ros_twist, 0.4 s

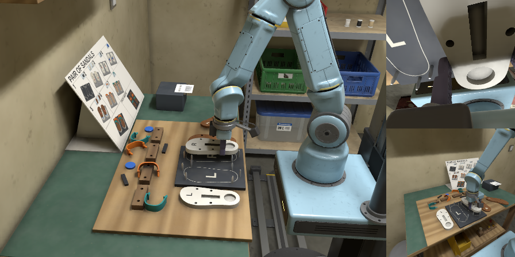R 373 32 68, 0 0 -100, -2 -100 0, 62. Camera 412 987 718, 5 -86 -52, -100 -6 2

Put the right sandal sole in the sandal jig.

twist: {linear: {x: 0.001, y: 0.000, z: -0.043}, angular: {x: 0.00, y: 0.00, z: 0.00}}
gripper: {position: 0.050}
